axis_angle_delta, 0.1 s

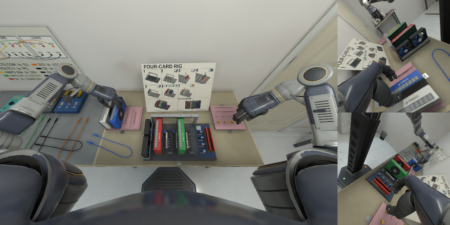R 346 -333 207, 1 0 -100, -18 98 0, 38, tips 15 20 124, 24 73 126, 7 73 126, -10 40 66, -21 39 60. L 467 305 138, 0 0 -100, 1 100 0, 39, tips 15 -20 124, 24 -73 125, 6 -73 125, -10 -40 66, -21 -39 60. Base. Head 0 57. Camera 103 0 646, 54 0 -84, 0 -100 0

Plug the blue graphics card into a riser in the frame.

right position: 0.0 0.0 0.0; gripper: 3.8; thumb: 0.0 0.0 0.0; ring: 0.0 0.0 0.0; little: -0.1 0.0 0.0
left position: 0.1 0.0 -0.7; rotation: 0.90 -0.19 0.38 0.1; gripper: 3.9; thumb: 0.0 0.0 0.0; index: 0.0 0.0 0.0; middle: 0.0 0.0 0.0; ring: 0.0 0.0 0.0; little: 0.0 0.0 0.0
base: 0.0 0.0 0.0
head: -0.1 -0.1
